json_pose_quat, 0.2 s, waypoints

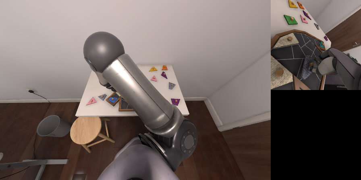R 401 -214 53, 0 -1 -100, -66 -75 0, 4, tips 12 26 105, 13 48 106, 5 37 56, -8 35 50. Base. Head -40 55. Camera 106 -47 602, 43 -36 -82, -64 -77 0
{"arm": {"position": [0.401, -0.214, 0.053], "rotation": [0.003, 0.936, -0.352, 0.001], "gripper": 0.004, "thumb": [0.012, 0.026, 0.105], "index": [0.013, 0.048, 0.106], "middle": [0.005, 0.037, 0.056], "ring": [-0.008, 0.035, 0.050]}, "base": [0.000, 0.000, 0.000], "head": [-0.699, 0.967]}

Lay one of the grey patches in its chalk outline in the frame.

{"arm": {"position": [0.399, -0.210, 0.044], "rotation": [0.001, 0.934, -0.357, -0.001], "gripper": 0.000, "thumb": [0.013, 0.033, 0.103], "index": [0.015, 0.040, 0.103], "middle": [0.005, 0.037, 0.057], "ring": [-0.008, 0.034, 0.051]}, "base": [0.000, 0.000, -0.001], "head": [-0.697, 0.967]}
